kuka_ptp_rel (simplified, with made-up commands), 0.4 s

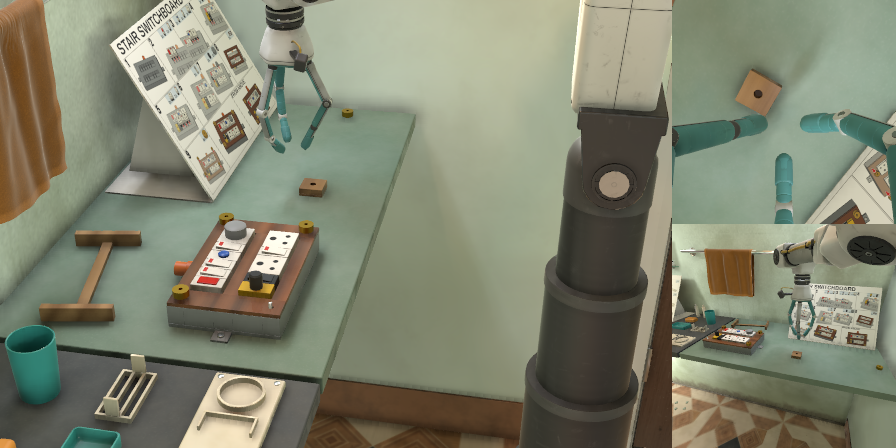R joints 34 61 -51 108 61 -87 39, 487 -391 90, -1 -3 -100, 100 1 -1, 32, tips 0 -23 200, 20 11 200, -19 11 200. Torso joints 519. Base. Camera 88 1057 779, 19 -85 -49, -98 -21 -1

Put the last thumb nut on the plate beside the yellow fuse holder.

PTP_REL {A1 -1.58, A2 6.89, A3 1.61, A4 -8.85, A5 5.01, A6 6.44, A7 -23.32}
GRIP(32.3)
